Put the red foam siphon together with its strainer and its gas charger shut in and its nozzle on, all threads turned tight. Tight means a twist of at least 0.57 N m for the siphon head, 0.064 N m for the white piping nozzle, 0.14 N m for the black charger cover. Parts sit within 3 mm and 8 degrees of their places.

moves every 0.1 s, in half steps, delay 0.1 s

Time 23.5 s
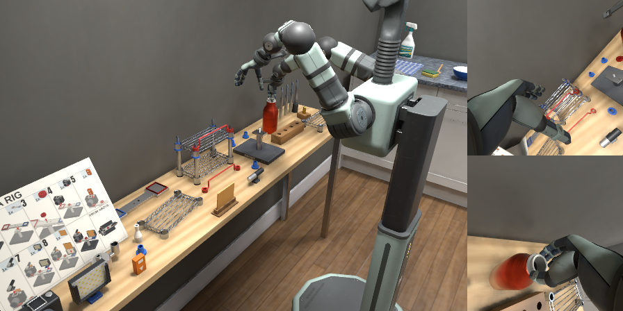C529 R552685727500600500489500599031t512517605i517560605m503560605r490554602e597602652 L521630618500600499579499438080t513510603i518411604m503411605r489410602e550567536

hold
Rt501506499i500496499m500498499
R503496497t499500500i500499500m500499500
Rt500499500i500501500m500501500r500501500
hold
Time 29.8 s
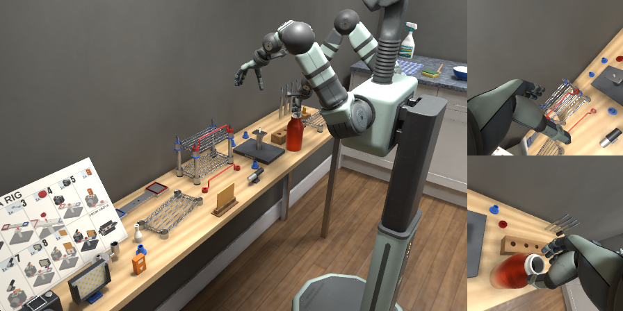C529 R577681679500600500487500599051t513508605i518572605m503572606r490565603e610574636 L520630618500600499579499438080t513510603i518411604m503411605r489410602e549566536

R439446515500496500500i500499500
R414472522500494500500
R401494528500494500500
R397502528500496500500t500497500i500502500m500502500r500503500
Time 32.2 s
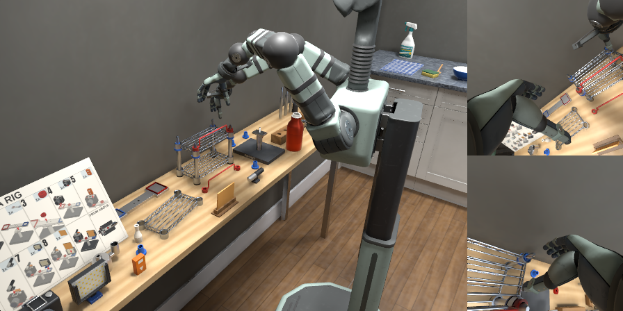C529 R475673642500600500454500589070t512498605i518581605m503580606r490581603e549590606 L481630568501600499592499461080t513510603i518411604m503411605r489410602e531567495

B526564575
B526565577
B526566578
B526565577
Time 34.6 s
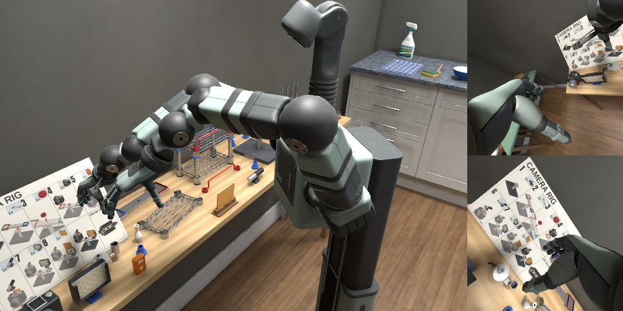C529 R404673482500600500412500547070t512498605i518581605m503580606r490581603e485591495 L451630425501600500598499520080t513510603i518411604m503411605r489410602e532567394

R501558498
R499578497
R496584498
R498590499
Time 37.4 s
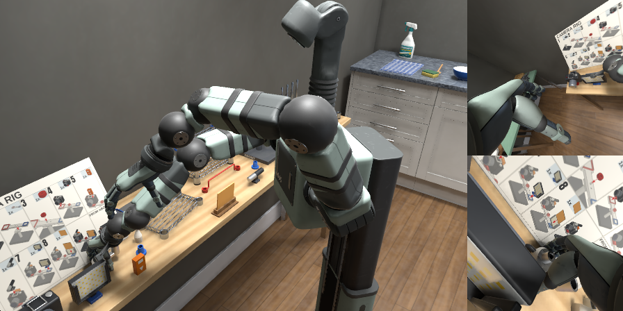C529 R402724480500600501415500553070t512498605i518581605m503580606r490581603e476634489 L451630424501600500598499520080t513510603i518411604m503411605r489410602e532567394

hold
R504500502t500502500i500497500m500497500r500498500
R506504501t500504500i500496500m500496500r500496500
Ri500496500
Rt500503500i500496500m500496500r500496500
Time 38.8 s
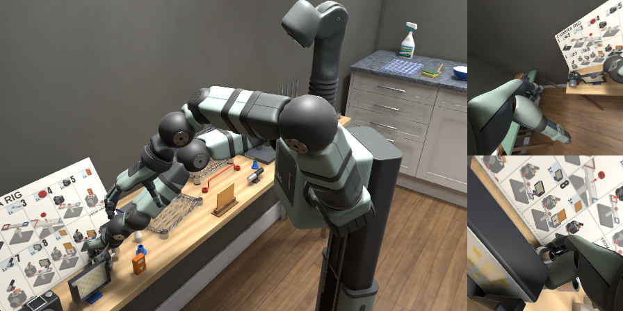C529 R403725480500600500415500553051t513507605i518571605m503571605r490567603e477634489 L451630424501600500598499520080t513510603i518411604m503411605r489410602e532567394

Rt503542487i499473494m501484497r500499500
R501496503i499472494m501483497r500496500
R501494503
R504486502r500493499
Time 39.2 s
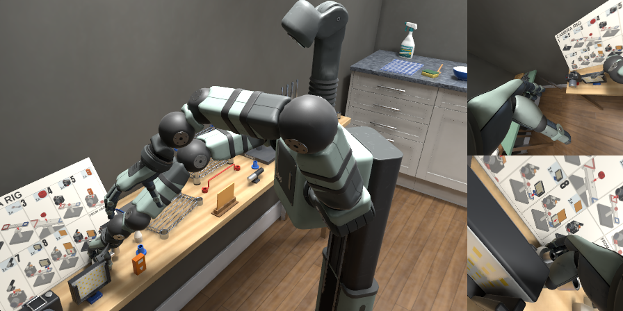C529 R403725480500600501415500553049t513509605i518570605m503571605r490566603e477634489 L451630424501600500598499520080t513510603i518411604m503411605r489410602e532567394

R504476502
R503456503
R503438503
R506424502
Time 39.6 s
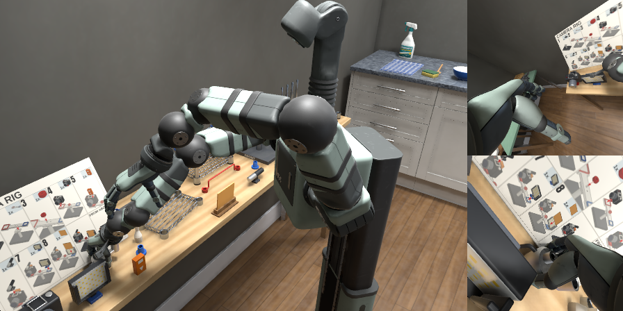C529 R403719480500600500415500553049t513508605i518570606m503570605r489564602e476625490 L451630424501600500598499520080t513510603i518411604m503411605r489410602e532567394

R509422504
R515412506e504426517
R521404507
R525398508
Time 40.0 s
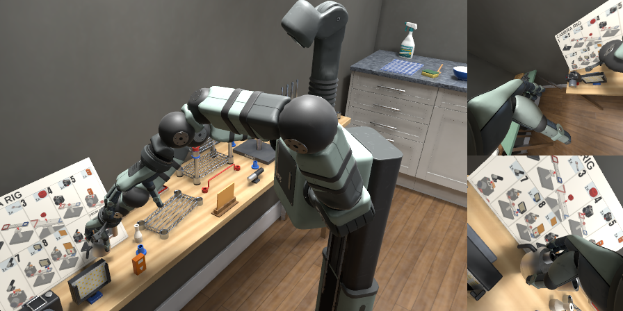C529 R405701480500600500415500553049t513508605i518570606m503570605r489564602e478608492 L451630424501600500598499520080t513510603i518411604m503411605r489410602e532567394

R527398507
R527398507
R527402507
R523414508
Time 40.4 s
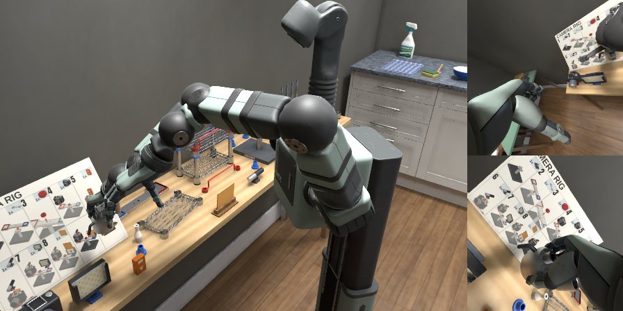C529 R410680482500600500415500553049t513508605i518570606m503570605r489564602e484590496 L451630424501600500598499520080t513510603i518411604m503411605r489410602e532567394

R519430506
R511460505
hold
R502498501
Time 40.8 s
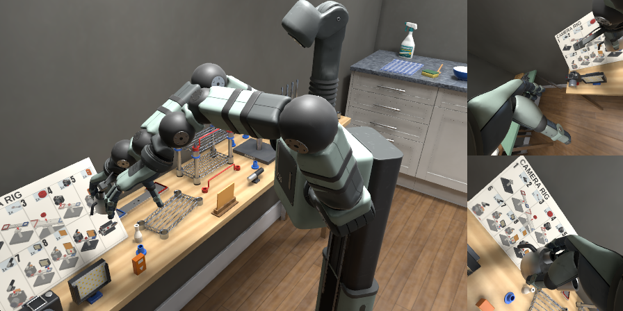C529 R413668482500600500415500553049t513508605i518570606m503570605r489564602e488584497 L451630425501600500598499520080t513510603i518411604m503411605r489410602e532567394

hold
hold
hold
hold
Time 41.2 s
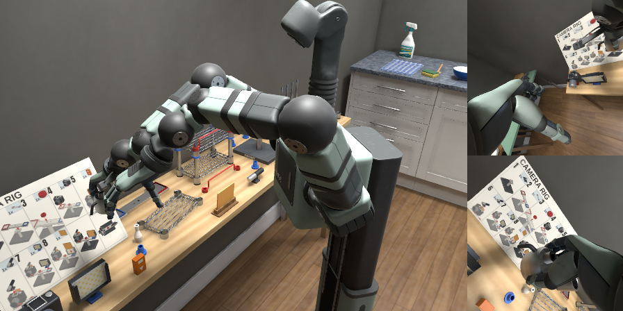C529 R412668482500600500415500553049t513508605i518570606m503570605r489564602e488584497 L451630424501600500598499520080t513510603i518411604m503411605r489410602e532567394

R504498502
R504498502
hold
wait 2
B497496496
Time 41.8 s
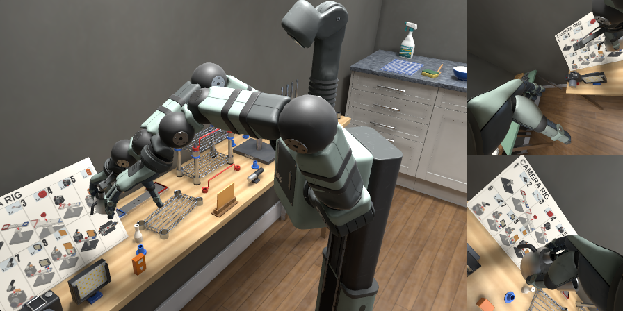C529 R413668482500600500415500553049t513508605i518570606m503570605r489564602e488584497 L451630424501600500598499520080t513510603i518411604m503411605r489410602e532567394

B493490488
B487482479
B481475471
Rt503543486m500483496r501495499 B475468463
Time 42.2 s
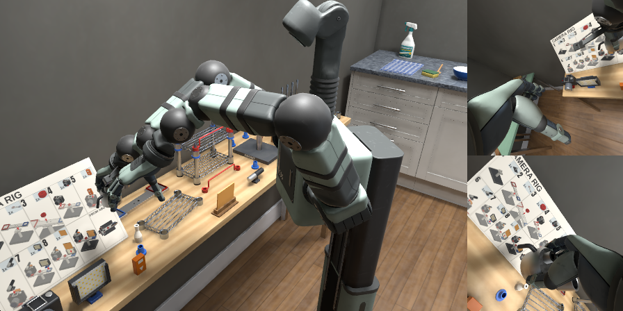C529 R416669497500600501418500557049t513508605i518570606m503570605r489564602e493584510 L451630438501600500599499514080t513510603i518411604m503411605r489410602e531567404

B471462456
B467458449
B463454444
B460450440
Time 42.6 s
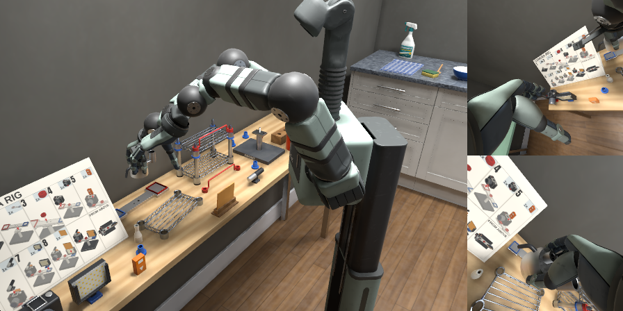C529 R432668540500600500427500569049t513508605i518570606m502570605r489564602e509584540 L457630476501600500600499500080t513510603i518411604m503411605r489410602e531567430

B458447437
B457446435
B456446434
B456446434
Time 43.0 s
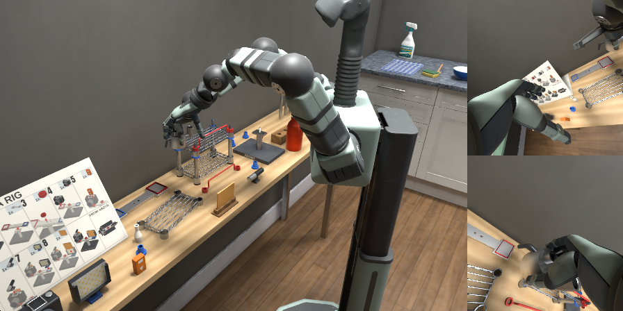C529 R460668591500600500442500581049t513508605i518570606m502570605r489564602e536584576 L474630524501600499598499480080t513510603i518411604m503411605r489410602e537567463

B457447435
B459449438
B461452442
B465455447
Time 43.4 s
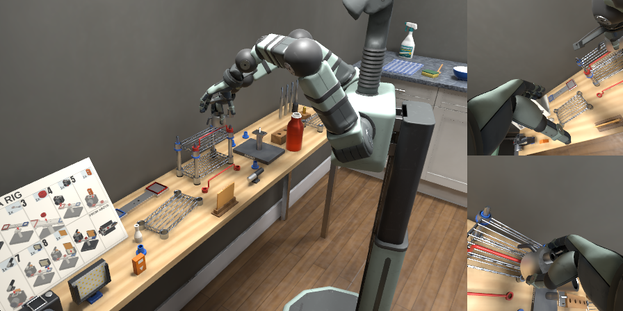C529 R493668630500600500456500590049t513508605i518570606m502570605r489564602e561584599 L495630561500600499593499465080t513510603i518411604m503411605r489410602e545567487

B469460453
B473466459
B478472466
B484478475
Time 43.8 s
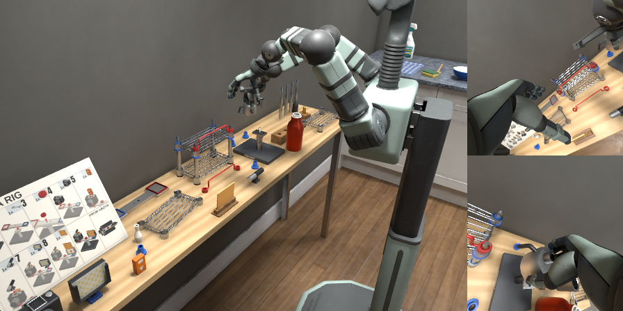C529 R524668657500600500469500595049t513508605i518570606m502570605r489564602e589584618 L517630589500600499588499452080t513510603i518411604m503411605r489410602e557567510

B490486484
B495493492
hold
hold
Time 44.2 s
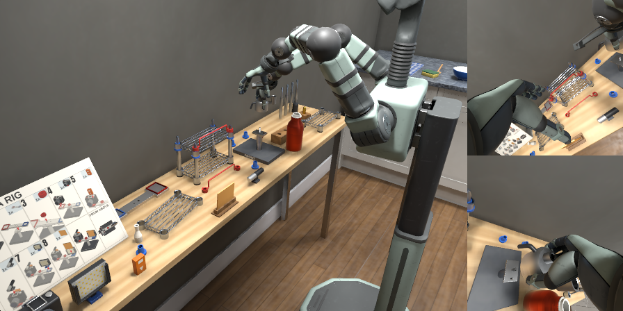C529 R534668665500600500473500596049t513508605i518570606m502570605r489564602e600585625 L524630596500600499586499448080t513510603i518411604m503411605r489410602e562567518

Rt502543486
hold
hold
hold
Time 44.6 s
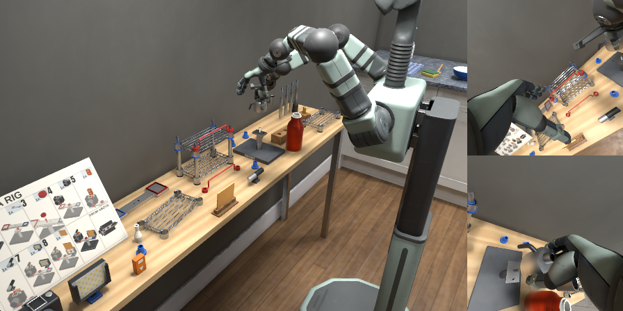C529 R534668664500600500473500596049t513508605i518570606m502570605r489564602e600584624 L523630596500600499586499449080t513510603i518411604m503411605r489410602e562567518

hold
hold
hold
R530498511500490500500 L516516518508498497500
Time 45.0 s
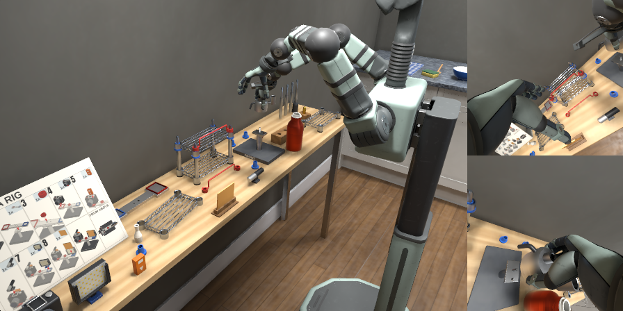C529 R534668664500600500473500596049t513508605i518570606m502570605r489564602e600584625 L523630596500600499586499449080t513510603i518411604m503411605r489410602e562567518

R562496524500480500500 L531534539518498493500
R582494533500470500500 L544548556527498488500
R590496534500464500500 L548554562532496485500
R592498535500462500500 L547556563535494484500
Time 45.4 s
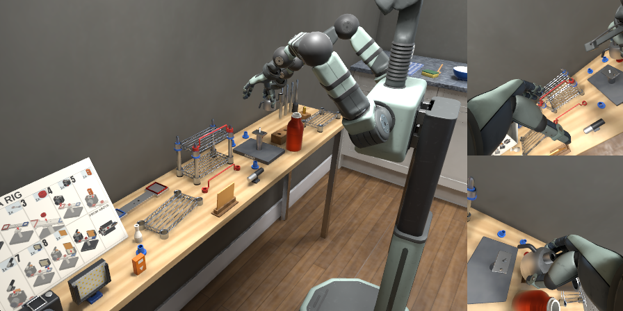C529 R549668670500600500454500589049t513508605i518570606m502570605r489564602e613574633 L531639607509598517587501451080t513510603i518411604m503411605r489410602e557571521

R590498534500462500500 L545558563535494484500
R590496534501462498500 L544560560537496485500
R588498533501462498500 L544560560537496485500
R580506527498462499500 L544558560535496484500
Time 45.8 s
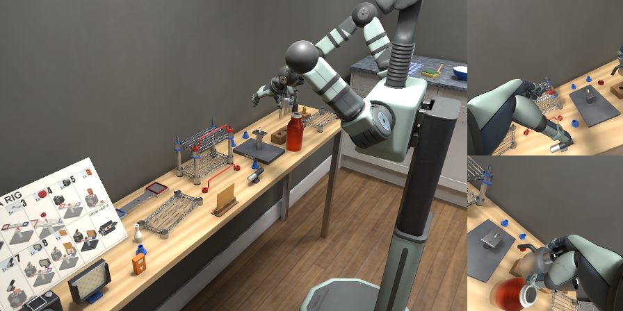C529 R565668676500600500433500575049t513508605i518570606m502570605r489564602e627568642 L540650619518590539589502454080t513510603i518411604m503411605r489410602e551577525

R567514522498462499500 L546558561535496484500e460562548
R540530513501466498500 L546560561537496485500e461572551
R516540504501470498500 L544562560537496485500e464580554
R501528498501462498500 L540562558535494484500e469586557
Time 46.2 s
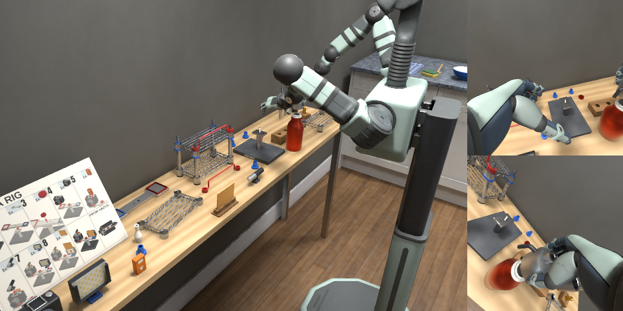C529 R577674680500600499415501553049t513508605i518570606m502570605r489564602e643571656 L552664635527572564591503458080t513510603i518411604m503411605r489410602e541593538

R499508497500446500500 L540560558535494484500
R502498494500420500500 L544562560537496485500
R506494496500400500500 L547562559537496485500
R505496498500392500500 L540562554535496484500
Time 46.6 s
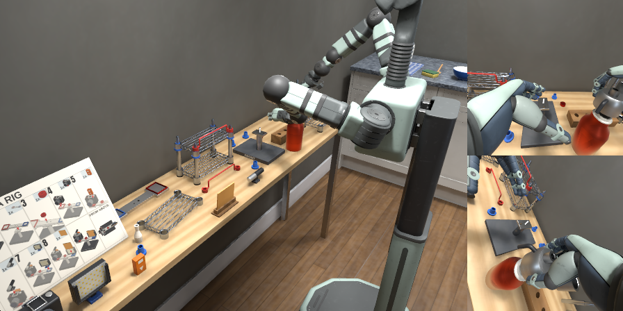C529 R577675680501600499400501501049t513508605i518570606m502570605r489564602e650577664 L561677649532550580592501462080t513510603i518411604m503411605r489410602e538614551

R501498498500390500500 L532562548534496486500
R500498496502388501500 L527562544531496487500
R501496494502388501500 L528560542526498489500
R502496494501388498500 L527552538
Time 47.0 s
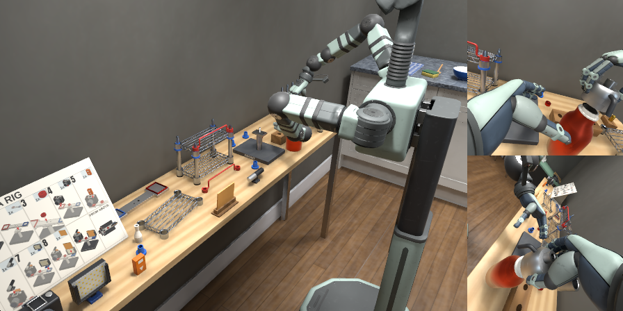C529 R577675680500600500431500427049t513508605i518570606m502570605r489564602e641585669 L568690660534529590594500465080t513510603i518411604m503411605r489410602e546632565

R504496495501390498500 L525542532505500498500
R504498495501390498500 L515524517
R502498494501390498500
R502496494501390498500 L502498496
